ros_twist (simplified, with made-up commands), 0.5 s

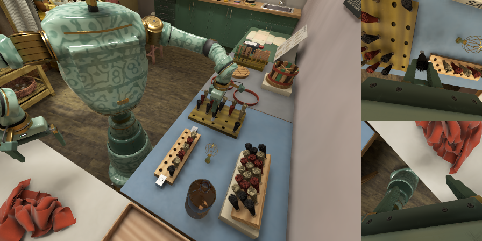R 312 -341 207, 1 0 -100, 0 -100 0, 110. L 460 345 198, 1 1 -100, 44 -90 0, 24. Base. Camera 827 -158 710, -54 44 -72, 57 82 6

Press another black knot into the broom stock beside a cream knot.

right_twist: {linear: {x: 0.000, y: 0.000, z: 0.000}, angular: {x: 0.00, y: 0.00, z: 0.00}}
right_gripper: {position: 0.110}
left_twist: {linear: {x: -0.020, y: -0.158, z: -0.096}, angular: {x: 0.00, y: 0.00, z: 0.00}}
left_gripper: {position: 0.000}
cmd_vel: {linear: {x: 0.000, y: 0.000}, angular: {z: 0.000}}
